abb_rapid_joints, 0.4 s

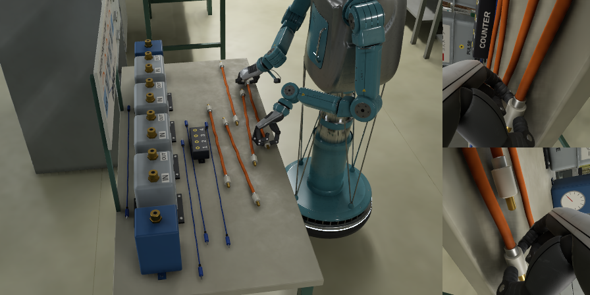R joints 17 29 -64 106 -25 -93 53, 357 -214 2, 0 -54 -84, 100 1 0, 9, tips 17 29 107, 18 61 109, 6 43 74. L joints -3 18 -35 107 -38 -77 32, 359 243 1, 0 54 -84, -100 1 0, 7, tips 18 -31 105, 18 -62 107, 6 -44 71. Torso joints 339. Base. Camera 726 1684 1204, -10 -77 -63, -99 14 -1
T_ROB_R: MoveAbsJ [16.6,28.7,-64.4,105.6,-25.1,-92.7,53.3], vmax, fine, tool0;
T_ROB_R: g_MoveTo 8.9;
T_ROB_R: Set_thumb [17.3,28.5,106.9];
T_ROB_R: Set_index [17.8,61.5,108.5];
T_ROB_R: Set_middle [6.2,43.4,74.0];
T_ROB_L: MoveAbsJ [-3.3,18.2,-35.4,107.0,-37.6,-77.1,32.4], vmax, fine, tool0;
T_ROB_L: g_MoveTo 6.6;
T_ROB_L: Set_thumb [17.6,-31.2,105.2];
T_ROB_L: Set_index [18.0,-61.9,107.0];
T_ROB_L: Set_middle [6.3,-43.6,70.5];
Set_torso [339.4];
Set_base [0.0,0.0,0.0];

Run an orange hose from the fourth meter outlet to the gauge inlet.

T_ROB_R: g_MoveTo 0.0;
T_ROB_R: Set_thumb [19.4,45.0,99.9];
T_ROB_R: Set_index [20.9,45.4,99.5];
T_ROB_R: Set_middle [6.3,43.5,69.4];
T_ROB_L: MoveAbsJ [-3.3,18.2,-35.4,107.1,-37.6,-77.2,32.4], vmax, fine, tool0;
T_ROB_L: g_MoveTo 0.0;
T_ROB_L: Set_thumb [19.4,-45.5,99.3];
T_ROB_L: Set_index [21.0,-47.7,99.9];
T_ROB_L: Set_middle [6.3,-43.7,66.5];
